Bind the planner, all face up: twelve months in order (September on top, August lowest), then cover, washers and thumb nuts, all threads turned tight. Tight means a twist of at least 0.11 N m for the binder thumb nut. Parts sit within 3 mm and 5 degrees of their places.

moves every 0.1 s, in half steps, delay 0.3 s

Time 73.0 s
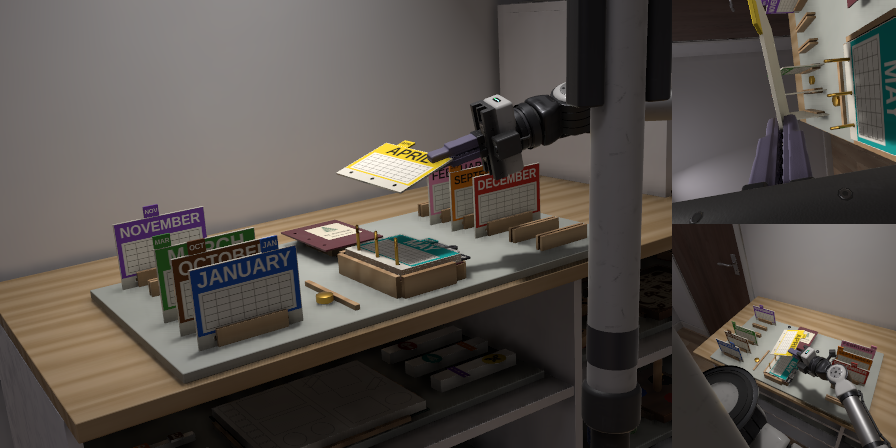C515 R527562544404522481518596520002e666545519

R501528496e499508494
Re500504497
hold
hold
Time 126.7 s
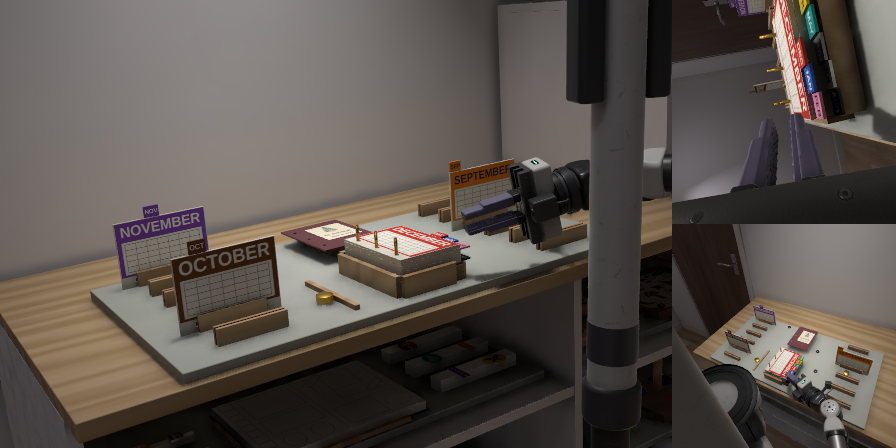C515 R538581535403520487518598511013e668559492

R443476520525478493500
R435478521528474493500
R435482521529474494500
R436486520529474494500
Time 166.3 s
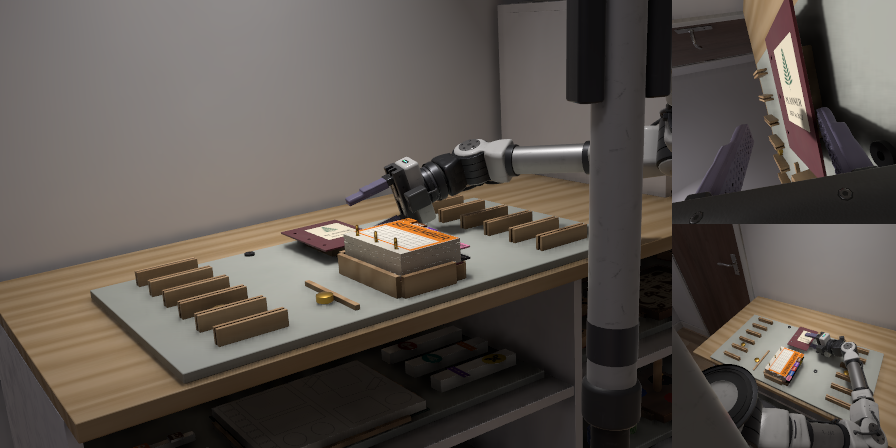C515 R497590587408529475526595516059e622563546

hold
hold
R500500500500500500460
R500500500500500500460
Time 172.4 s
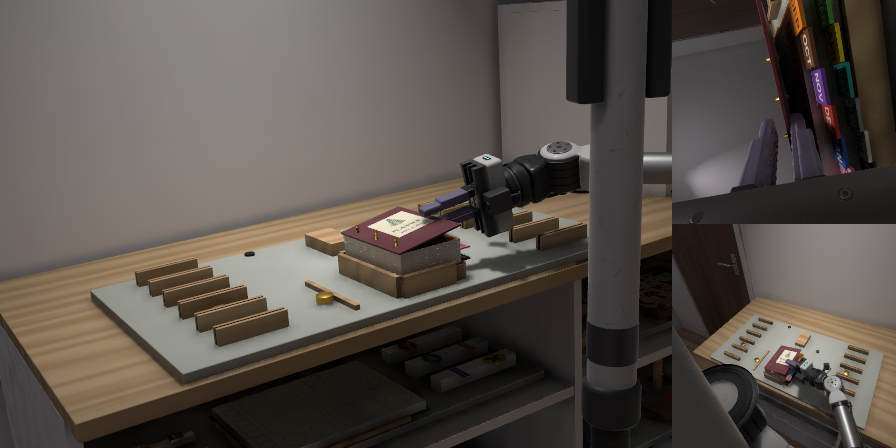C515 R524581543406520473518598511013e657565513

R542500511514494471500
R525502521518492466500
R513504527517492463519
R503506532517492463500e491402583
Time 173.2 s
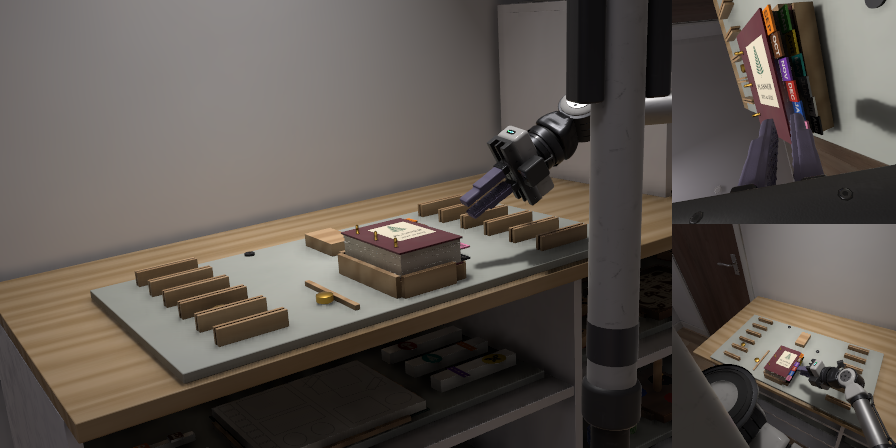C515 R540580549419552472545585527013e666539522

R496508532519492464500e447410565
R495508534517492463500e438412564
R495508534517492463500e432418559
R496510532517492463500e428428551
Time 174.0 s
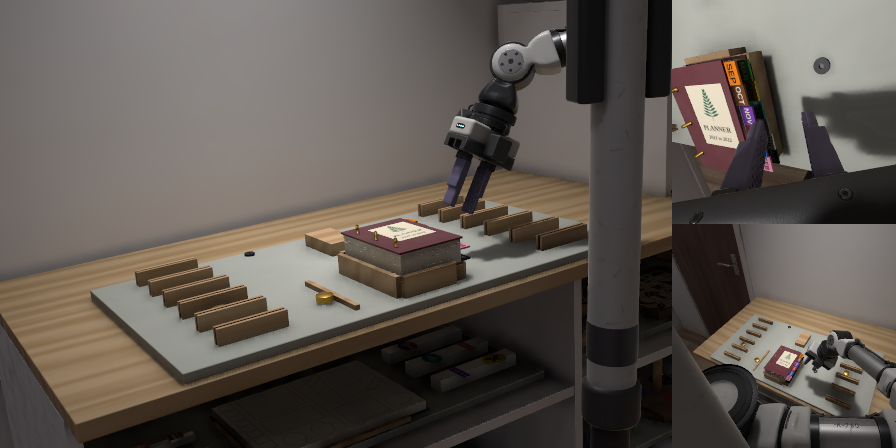C515 R538583561460590482575544551032e645505549

R497518528516492465500
R497522520513494472500
R498524516510496480500
R500518510507498490500
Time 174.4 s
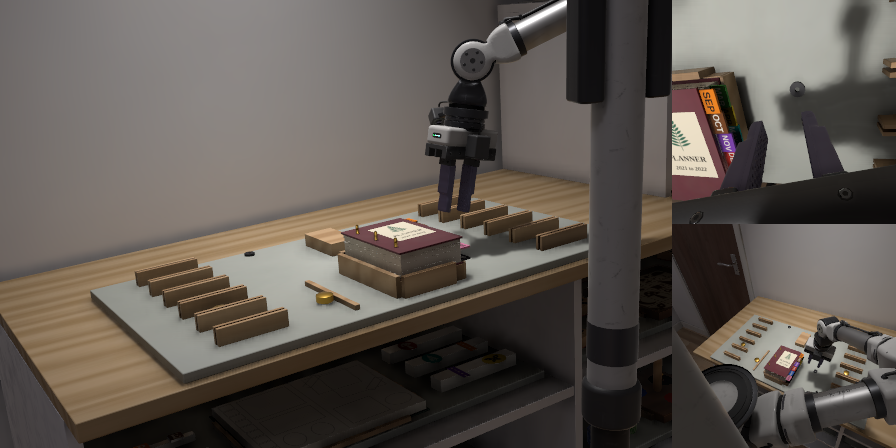C515 R537586568484598492579517559032e628494557

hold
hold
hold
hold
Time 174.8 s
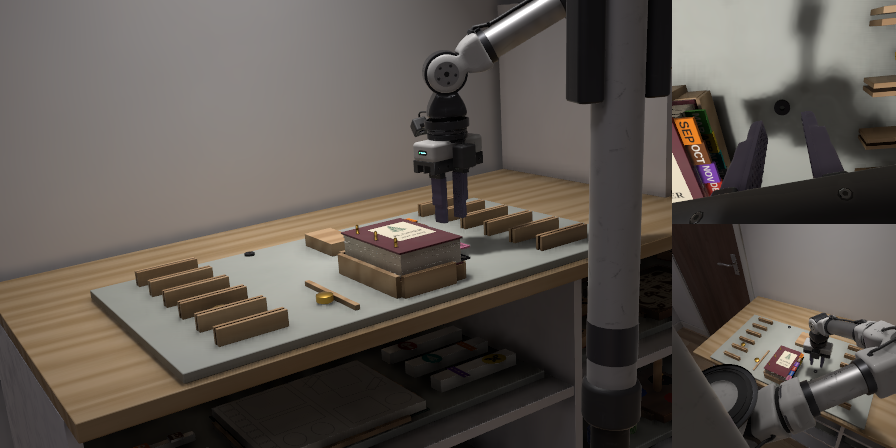C515 R536590571499600500578501562032e617492560

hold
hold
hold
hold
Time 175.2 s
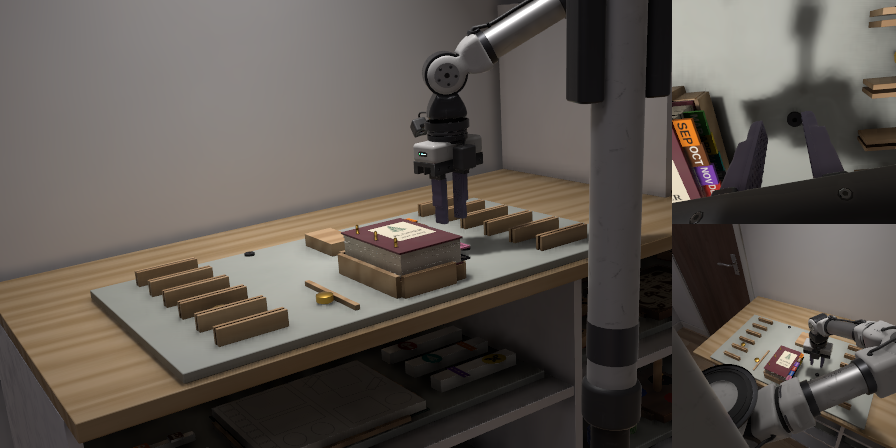C515 R536590571499600500578500562032e617492560

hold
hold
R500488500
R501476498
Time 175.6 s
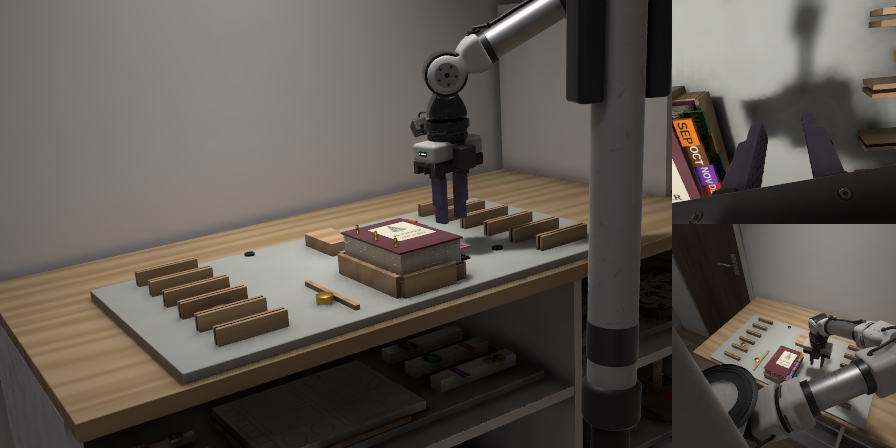C515 R536590571499600500578501562032e617492560

R505476496
R514486495
R527496490498500499500e521484488
R542502486
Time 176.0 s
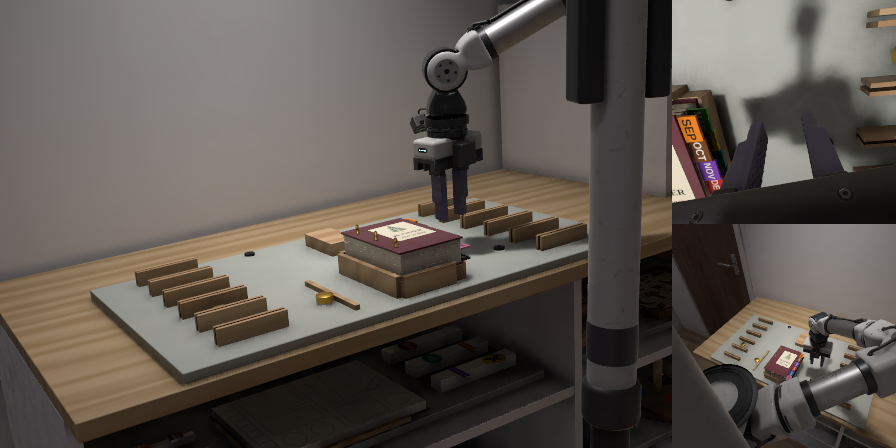C515 R536588571499600500578501562032e618491560

R551510481
R557514480
R547518483
R534518488
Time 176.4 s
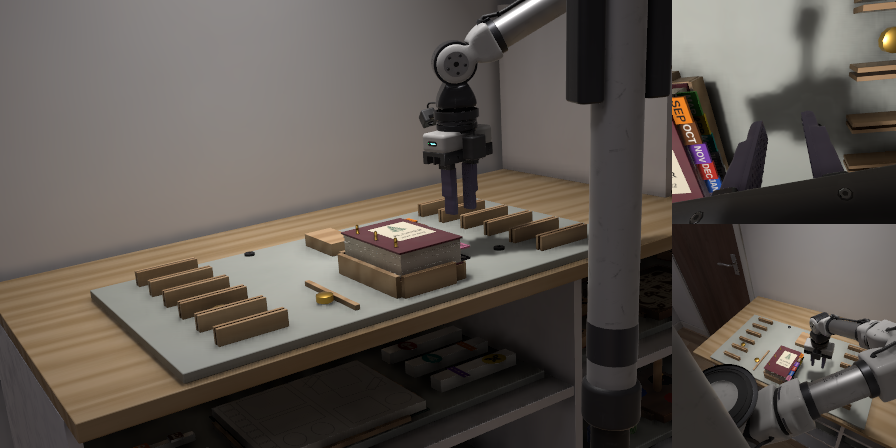C515 R541586569500600500578501562032e622488558

R516512492
hold
R500500500
hold
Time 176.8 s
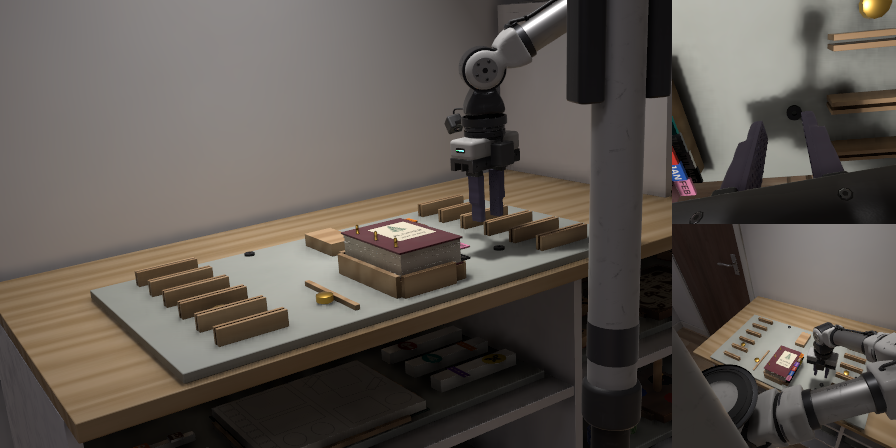C515 R551590566500600500578500562032e630489554

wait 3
R507514498499500502500e502502501
R514530498
R515544496
R507548498
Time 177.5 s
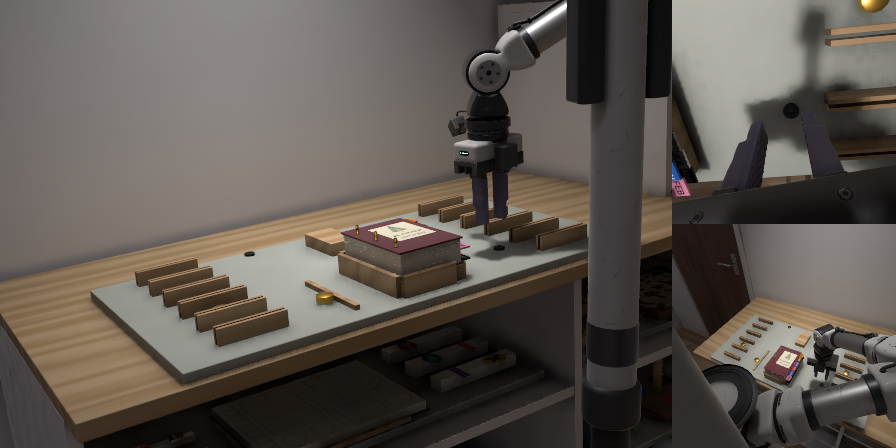C515 R552590566500600500578500562032e630489554

R502542497
R500530500
R500516500
hold
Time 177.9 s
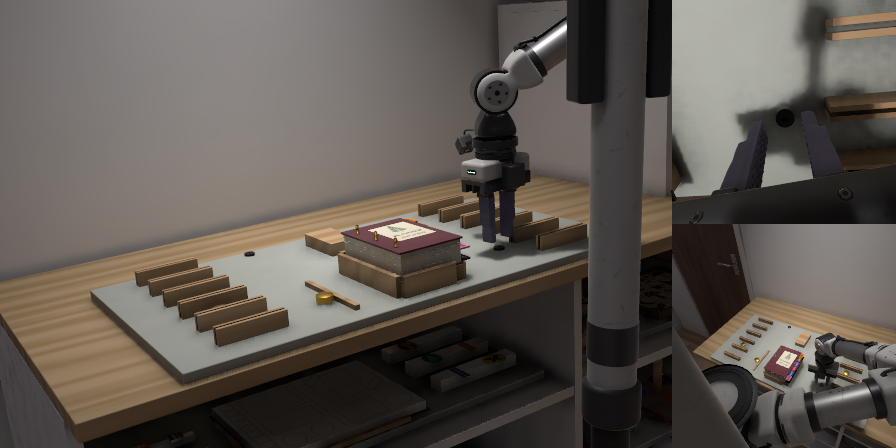C515 R554599565499600499578501562032e631493555

hold
hold
R502500501500500500468
hold
hold
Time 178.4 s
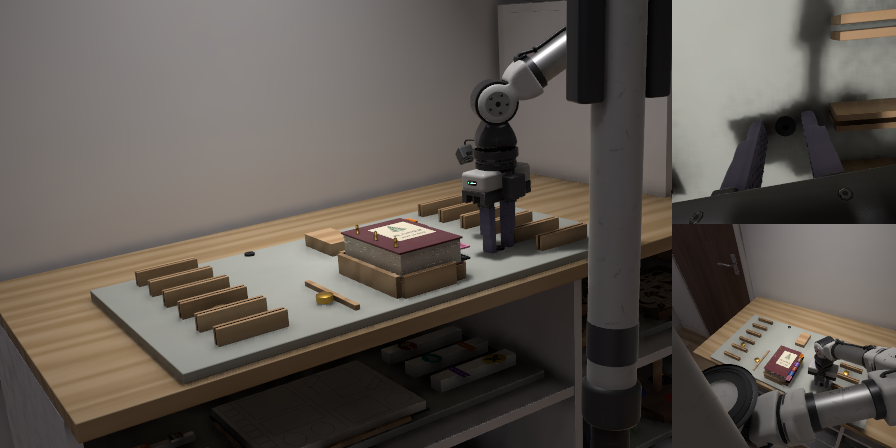C515 R554602565499600499578501562032e630496556

hold
hold
hold
hold
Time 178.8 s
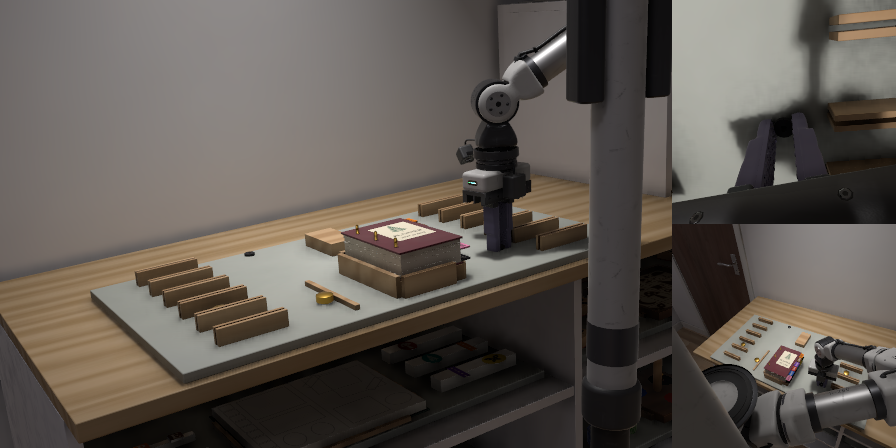C515 R554602565499600499578501562016e630496556

hold
R498480499e498480496
R496458499
R485442497500498500500
R469438492500494500500
R445438484500488500500e473488510
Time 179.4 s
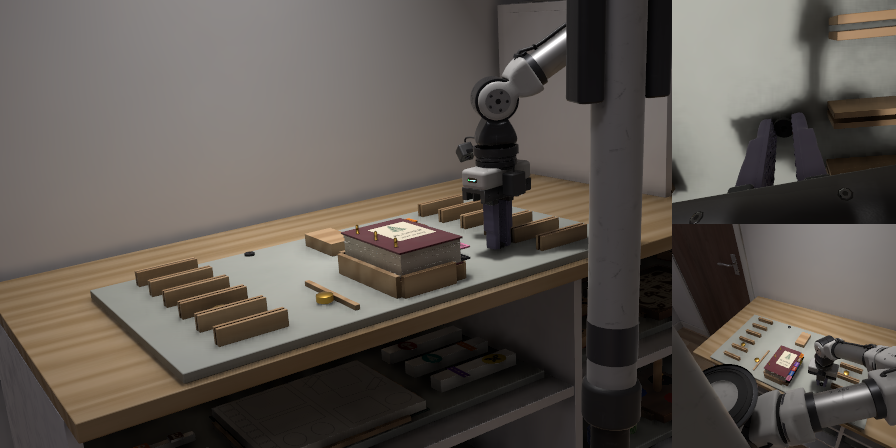C515 R554599565499600499578501562016e630495556

R424442479500484500500e460506520
R407448474500482500500
R400454471500482500500
R397462468500482500500e408494527
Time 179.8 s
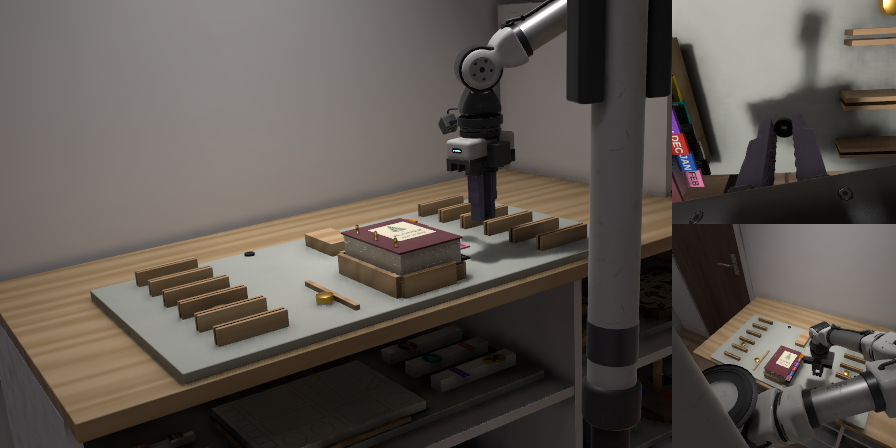C515 R546587562499600499575501567016e628489555

R395468467500482500500e403494523
R394472469500480500500e399498520
R394478469500480500500e399504515
R401484472502484501500e407506508
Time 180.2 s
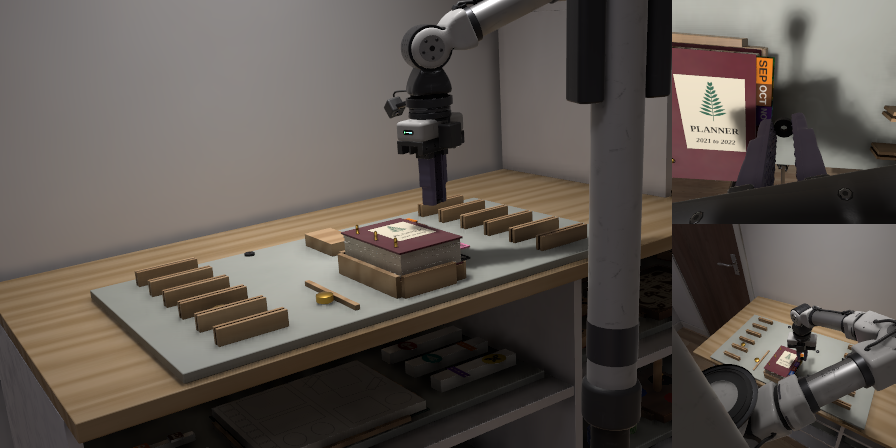C515 R526578556500600499566501575016e614490561

R415490474502488501500e418508504
R437494481500492500500e439508502
R457498488e457506501
R478502493
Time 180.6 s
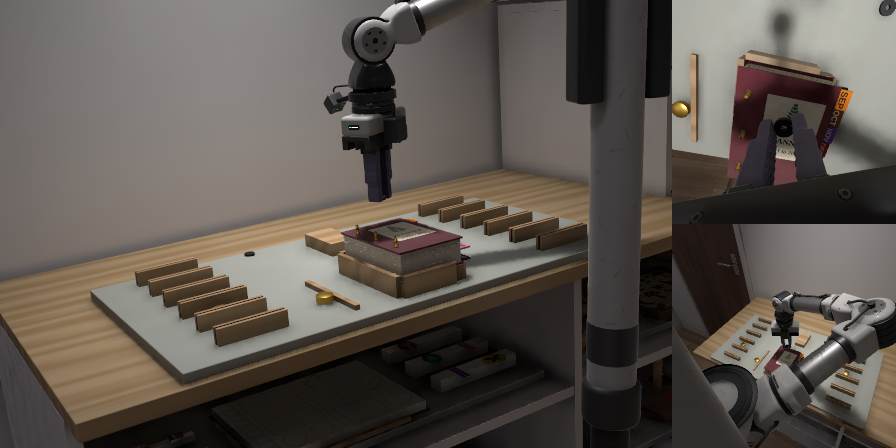C515 R506574550500600499556501583016e593490563

hold
hold
hold
hold
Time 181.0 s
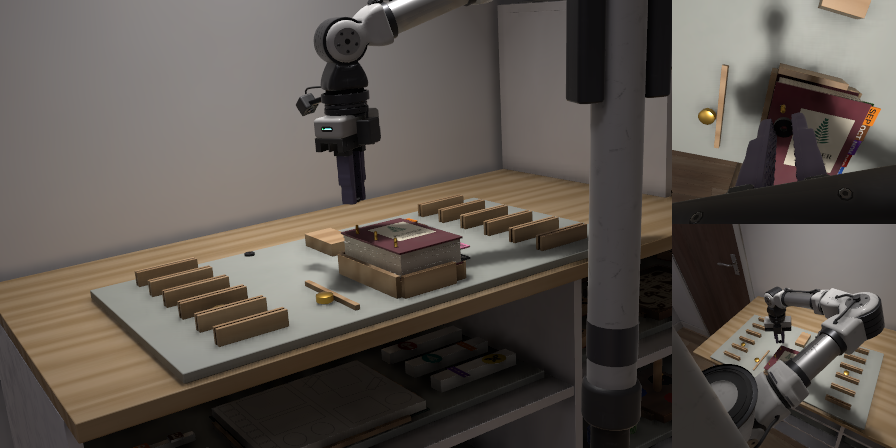C515 R498574547500600499553501585016e583491563

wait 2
R501520498502500501500
R502538497
R501542496
R500532497
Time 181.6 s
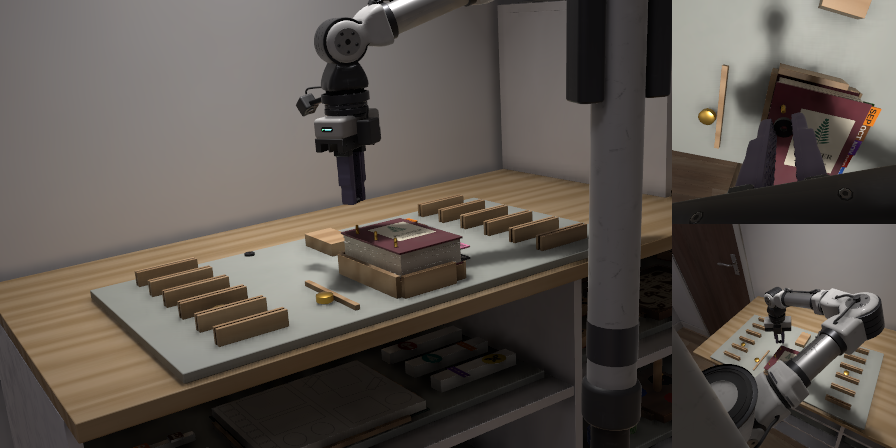C515 R498574548500600499554501584016e583491563

R501526498
R500522500e499506502
R500518500e497504500
R500516500e499506502
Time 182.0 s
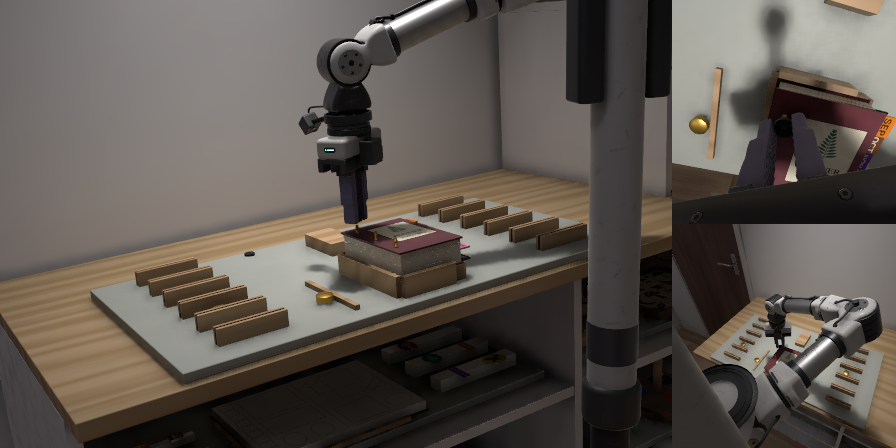C515 R498581547499600500554501584016e582495564

R500512500e499506502
Re502504501
hold
hold
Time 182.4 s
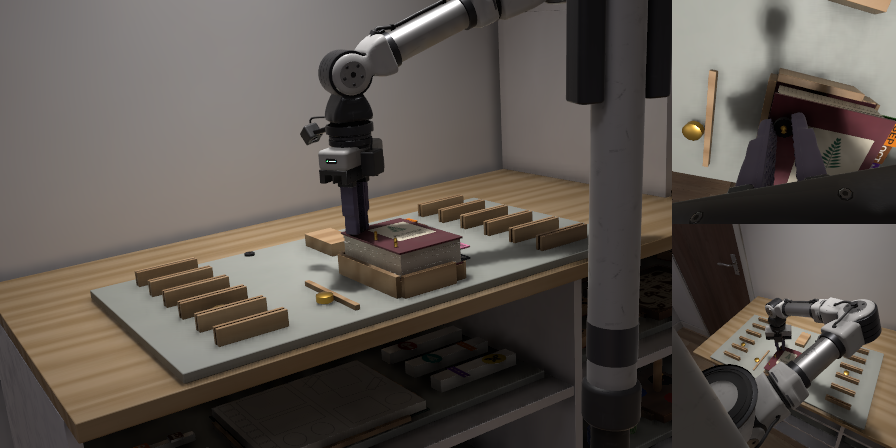C515 R498585547499600500554501584016e582497564

hold
R500500500500498500511
hold
hold
hold
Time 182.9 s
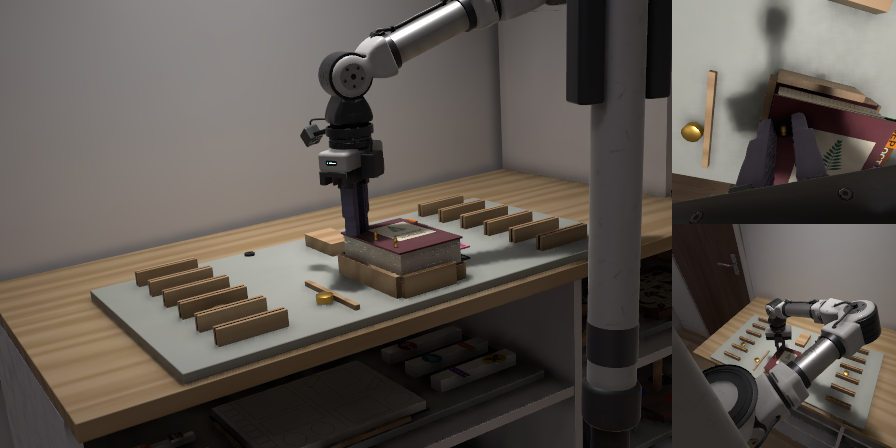C515 R498585547499600500554501584016e582497565

hold
hold
hold
hold
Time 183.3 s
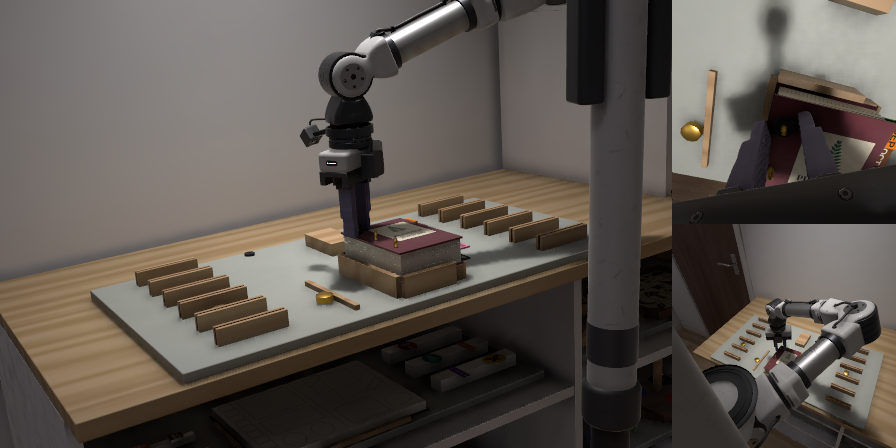C515 R498585547499600500553501585027e582498565

R500482500
R502468501500502500505
R504466511e512478497
R509476524500504500500e518482499
R516486549500512500500e527490500
R525498568498522499500e533500502
R533510587498530499500e538508503
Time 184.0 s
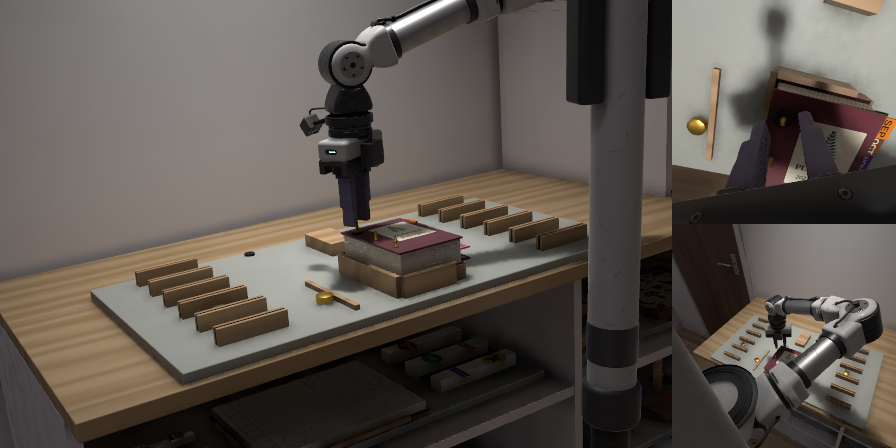C515 R498581548499600500554501584027e583495564

R536520599500534500500e536514504
R537526604500536500500e532518504
R536530603500536500500e526522505
R533532594500532500500e516528505
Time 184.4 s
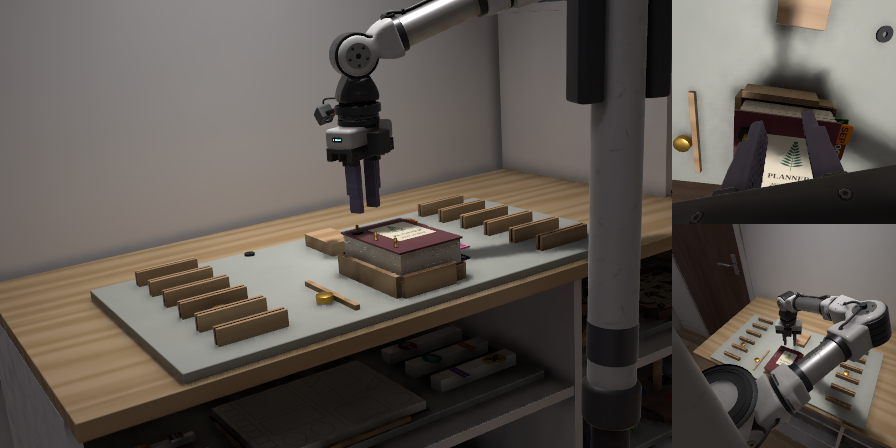C515 R503580560499600499564501577032e589494564

R531532580501528498500e512524504
R522528561503520500500e506518502
R515522541502510501500
R509512522
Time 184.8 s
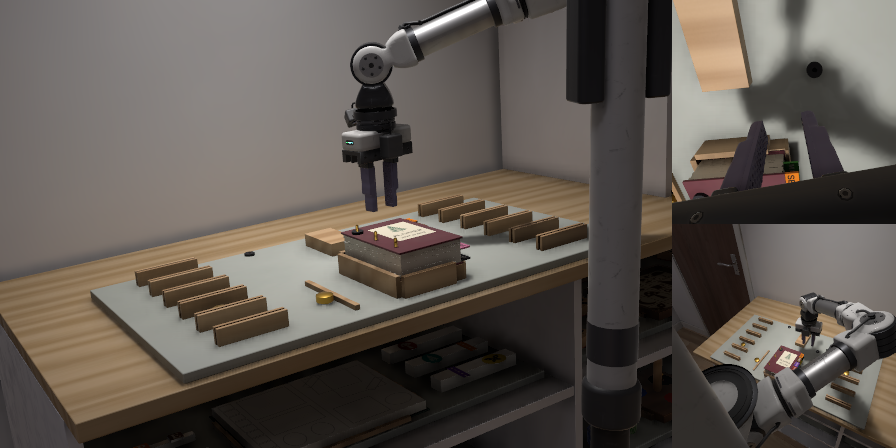C515 R510585581499600499581502559032e594499565

hold
hold
R498500499
hold
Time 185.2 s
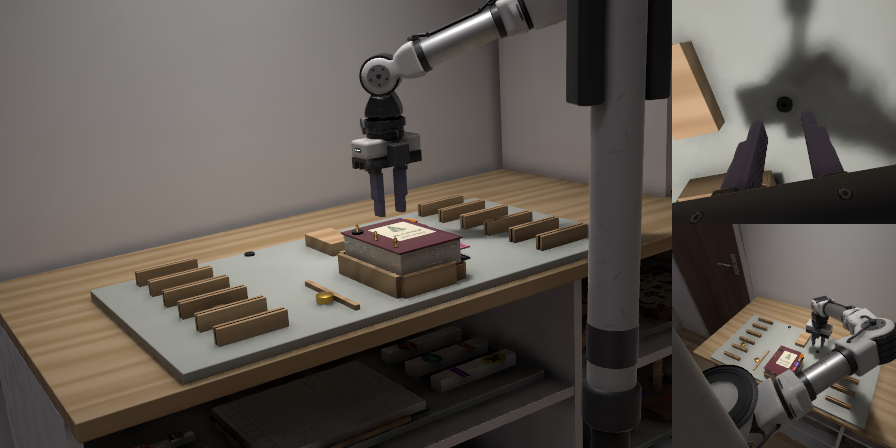C515 R513590590499600499586501551032e596503566

hold
hold
R498516499
R497532500
R497546500501500498500
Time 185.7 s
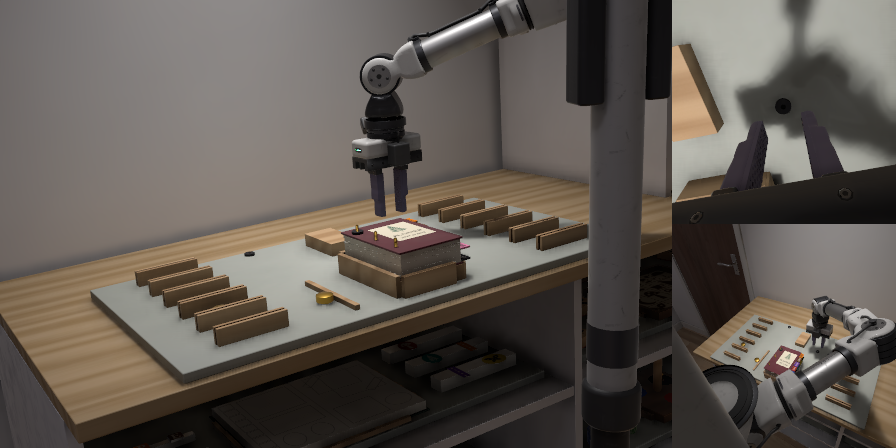C515 R513590590499600499586501551032e595503566

R499546502
R500540500e490518503
R501530498e493512502
R498514499
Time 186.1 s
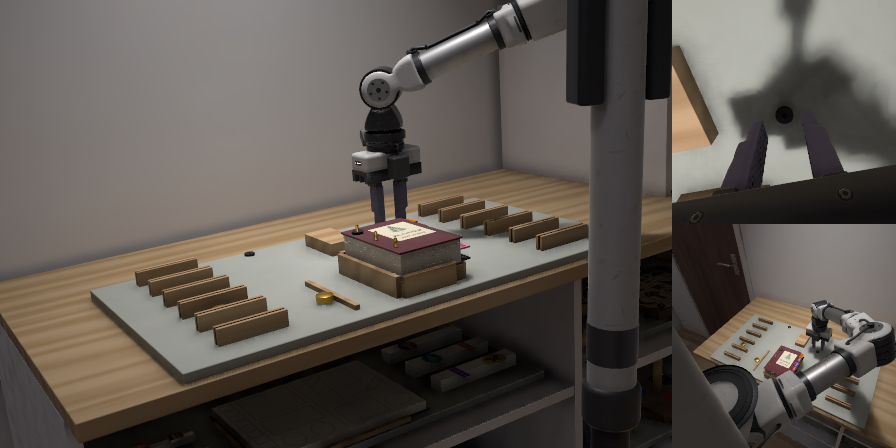C515 R513597590500600500586500551032e594506566

hold
R500500500
hold
hold
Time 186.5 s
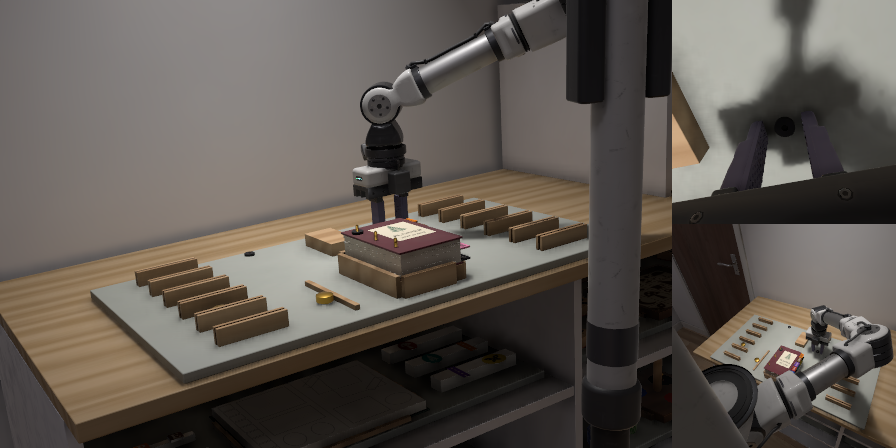C515 R513602590500600500586500551032e593509567

R500500500500500500468
hold
hold
hold
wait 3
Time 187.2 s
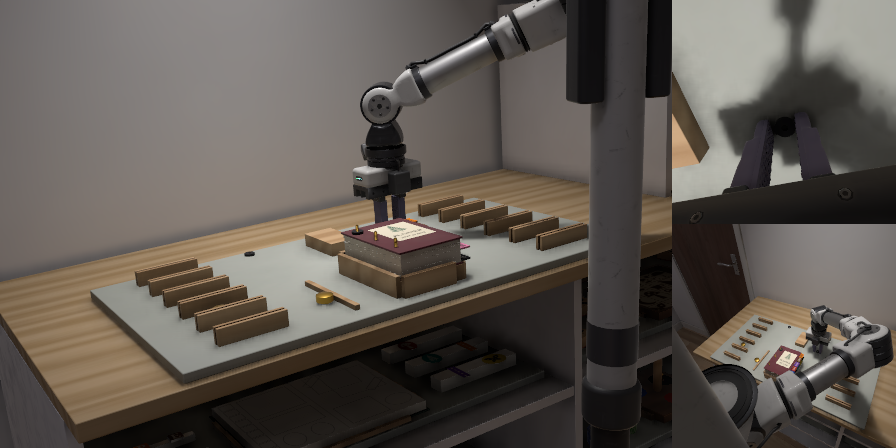C515 R513602590500600500586500551016e593509567

hold
R500480500
R500460497
R497444488500496500500
R495440474500490500500e508460496
R491438451498480499500e508452493
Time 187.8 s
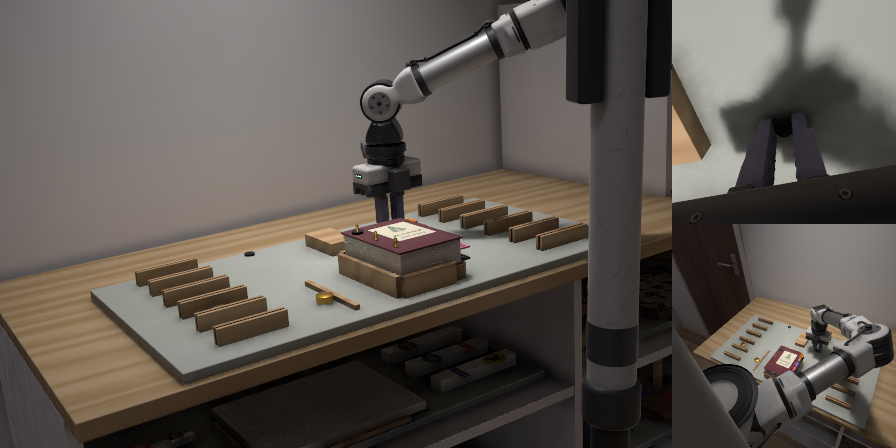C515 R513599590499600500586500551016e593509566

R488440432498472499500e508456493
R487446413497466500500e505462494
R484454407499464502500e502466494
R483462398499464502500e495470494
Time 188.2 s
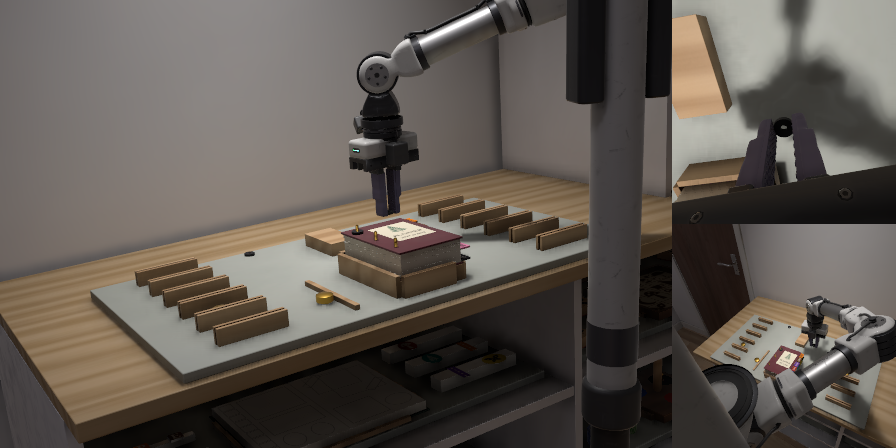C515 R512587583500600500581500559016e595501566

R483468395498464499500e486476495
R483472395498464499500e481480496
R482476397498466499500e475484497
R483482408499472502500e474488498
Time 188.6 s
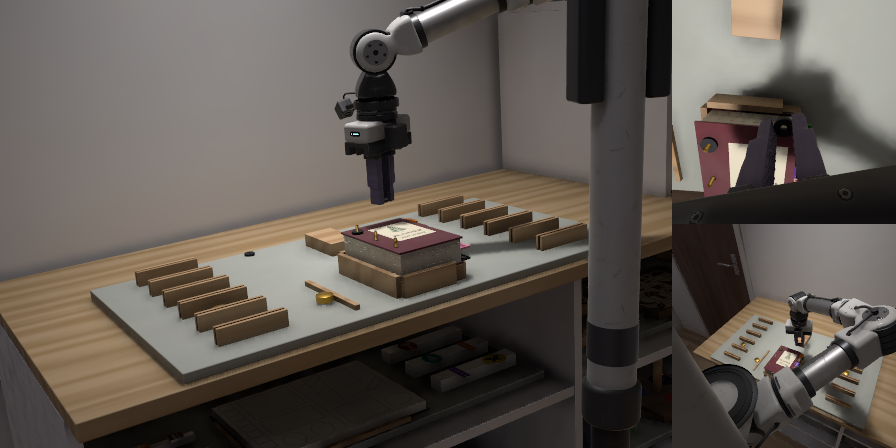C515 R509578564499600500563501577016e596494564

R485490419499476502500e472490497
R489496440500484500500
R492498457
R495500479
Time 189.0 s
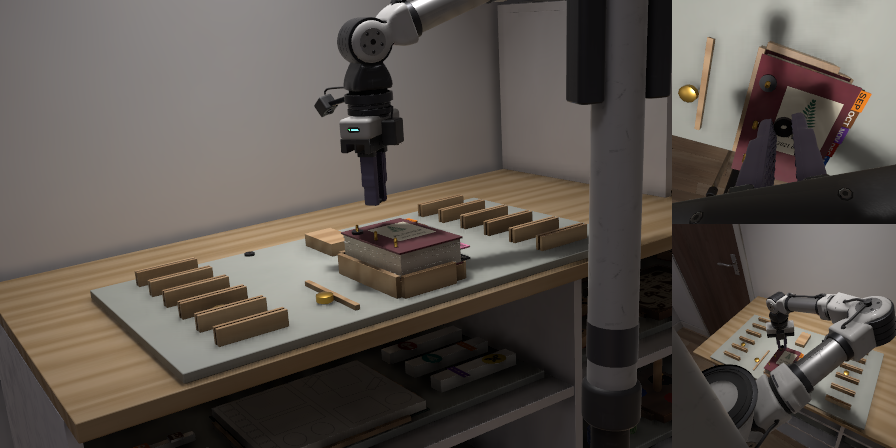C515 R506574544499600500545501589016e591490563

R499500492497500500500
hold
hold
hold
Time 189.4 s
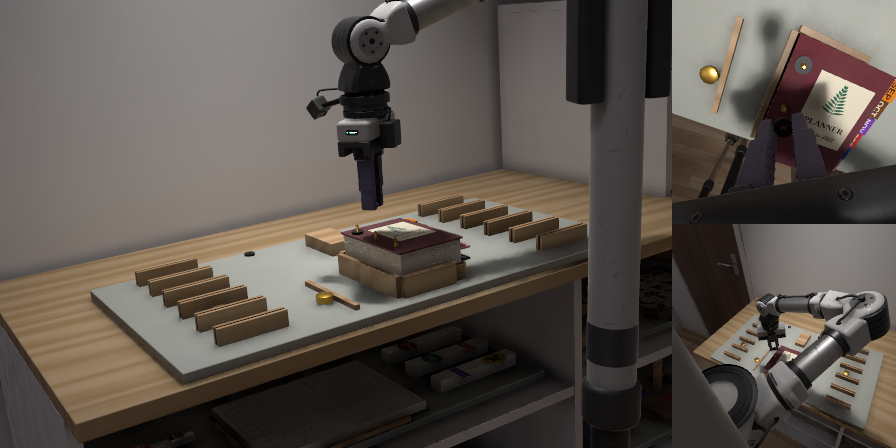C515 R504574536499600500540501592016e587489563

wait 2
R503520500503500500500
R504540498
R502544497
R500534500
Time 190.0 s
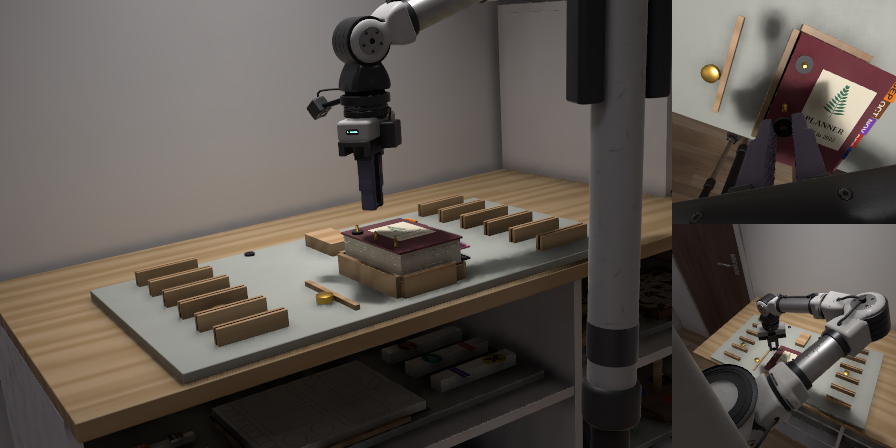C515 R504574536499600499540502592016e587489563

R500524500e493506502
R500520500
R500518500
R500518500
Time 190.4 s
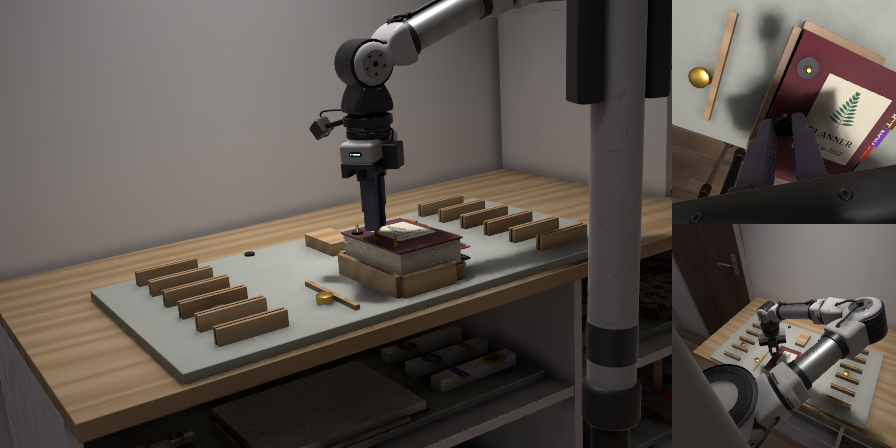C515 R505582536499600500540501592016e586493564

R500512500
hold
hold
hold
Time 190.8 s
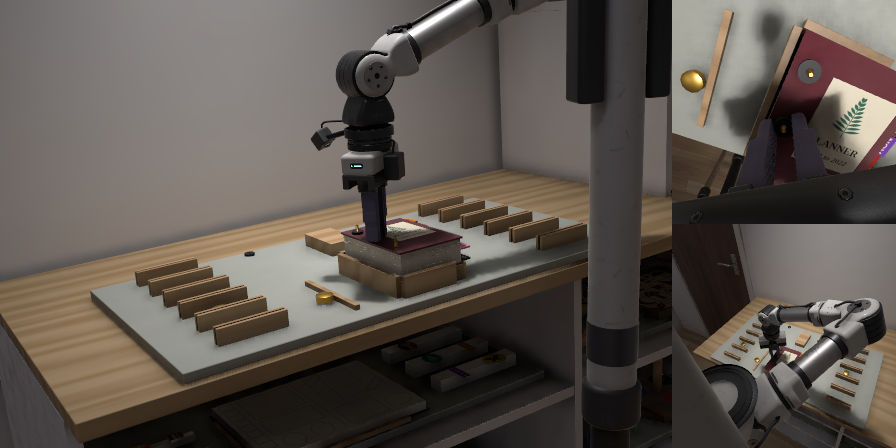C515 R505585536499600500540501592016e585495564

R500500500500500500511
hold
hold
hold
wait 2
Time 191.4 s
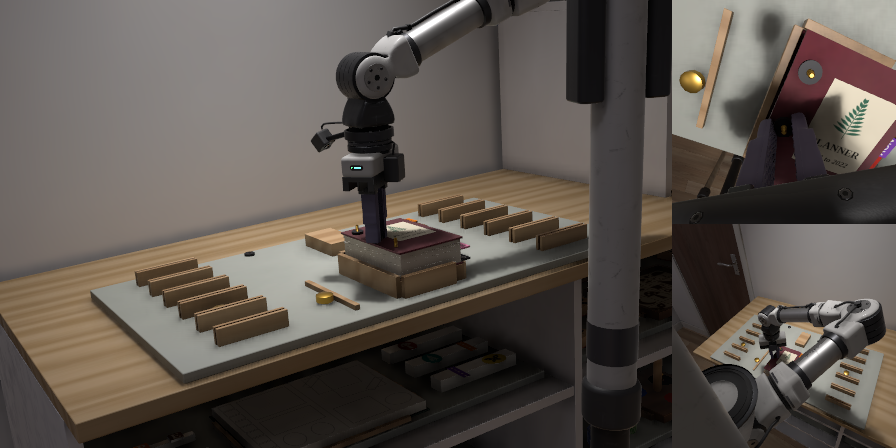C515 R505586536499600500540501592016e584495564

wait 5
R500496500
R500482500
R498468503500500500505
R489462512
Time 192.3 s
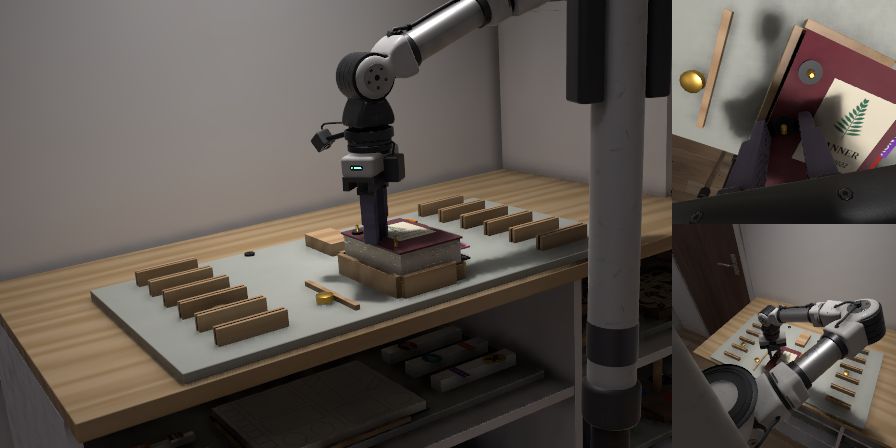C515 R505586536499600500540501592027e584495564

R477466525
R460470545e478492496
R443474560e465498497
R428478574e452508497
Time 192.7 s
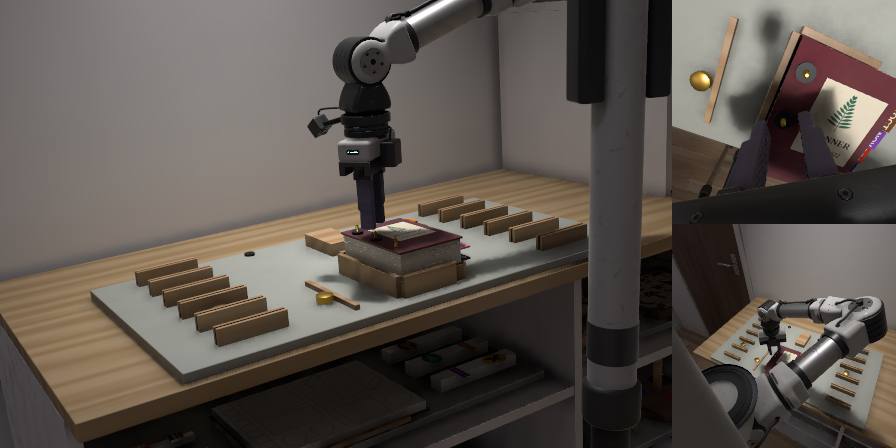C515 R503579538499600500540501592027e585493564

R421486581e444518496
R417490586e435524494
R418496584e430526491
R424498576
